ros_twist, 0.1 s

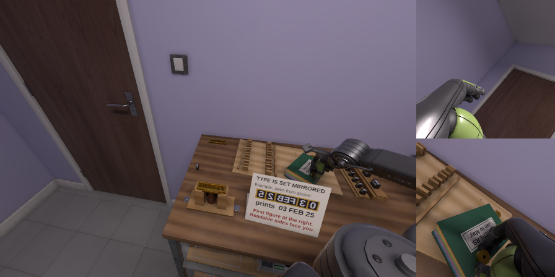R 241 -646 73, -1 1 -100, 57 -82 -1, 17, tips 15 31 124, 24 62 125, 6 63 125, -10 40 64, -21 39 58. L 340 377 493, 75 -65 12, -57 -73 -38, 96, tips 15 12 123, 21 -106 124, 4 -106 125, -13 -107 122, -28 -104 102. Base. Head -33 36. Camera 92 -49 573, 68 -44 -59, -54 -84 0

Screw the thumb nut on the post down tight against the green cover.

right_twist: {linear: {x: 0.000, y: 0.000, z: 0.000}, angular: {x: -0.01, y: 0.02, z: -2.01}}
right_gripper: {position: 0.001}
right_thumb: {thumb_x: 0.000, thumb_y: 0.000, thumb_z: 0.000}
right_index: {index_x: 0.000, index_y: 0.000, index_z: 0.000}
right_middle: {middle_x: 0.000, middle_y: 0.000, middle_z: 0.000}
right_ring: {ring_x: 0.001, ring_y: 0.003, ring_z: -0.017}
right_little: {little_x: 0.000, little_y: 0.000, little_z: 0.000}
left_twist: {linear: {x: 0.000, y: 0.000, z: 0.000}, angular: {x: 0.00, y: 0.00, z: 0.00}}
left_gripper: {position: 0.096}
left_thumb: {thumb_x: 0.000, thumb_y: 0.000, thumb_z: 0.000}
left_index: {index_x: 0.000, index_y: 0.000, index_z: 0.000}
left_middle: {middle_x: 0.000, middle_y: 0.000, middle_z: 0.000}
left_ring: {ring_x: 0.000, ring_y: 0.000, ring_z: 0.000}
left_little: {little_x: 0.000, little_y: 0.000, little_z: 0.000}
cmd_vel: {linear: {x: 0.000, y: 0.000}, angular: {z: 0.00}}
head: {pan: 0.00, tilt: 0.00}
